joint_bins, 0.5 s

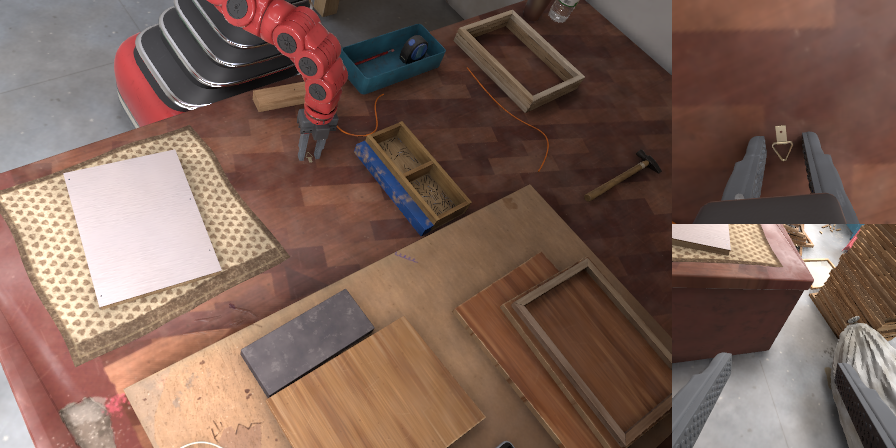R joints 28 -7 -7 33 45 -34 86, 455 -46 199, 49 68 -55, 87 -40 28, 80. L joints 122 3 -16 21 -32 -30 -46, 36 526 12, 0 0 -100, 95 -31 0, 28. Torso joints 490. Camera 624 1158 1042, -43 -36 -83, -81 55 19

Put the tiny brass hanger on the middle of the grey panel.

128 128 128 128 128 128 128 255 128 128 128 128 128 128 128 66 128
